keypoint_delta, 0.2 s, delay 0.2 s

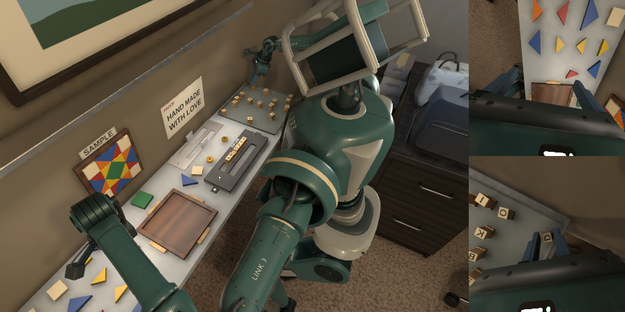R 83 754 1212, -35 93 7, -14 -13 98, 27. L -256 638 265, -1 100 0, -77 -1 63, 110. Base. Camera 802, -1 73 68, 100 1 0

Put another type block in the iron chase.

R500516499498498518503503483 L500500500 B500500500
